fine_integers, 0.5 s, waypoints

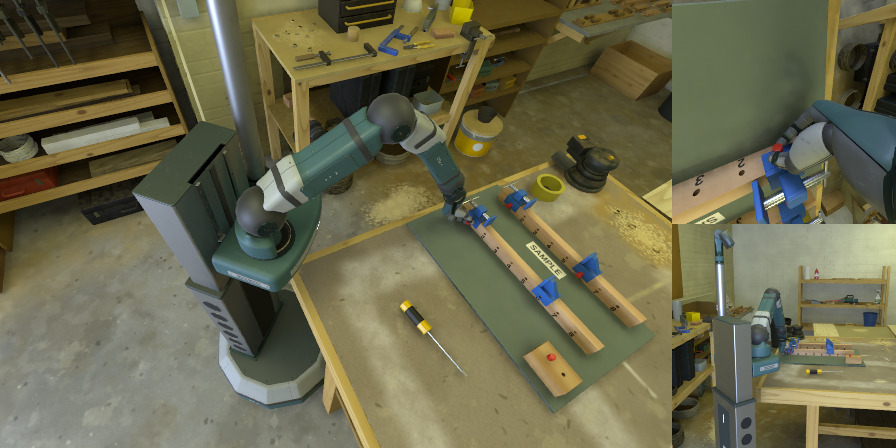R 582 392 42, 85 8 -52, -50 42 -76, 4, tips 16 33 124, 16 60 126, 6 45 65. Base. Camera 346 -388 915, -16 56 -81, 94 34 5
58208,39206,4191,-12077,18026,-5807,397,1616,3316,12427,1556,5971,12567,627,4454,6526,0,0,0

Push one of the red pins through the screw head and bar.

58184,39215,4197,-12036,17991,-5870,0,1632,3801,12307,1629,5437,12427,659,4425,6485,-4,0,-1
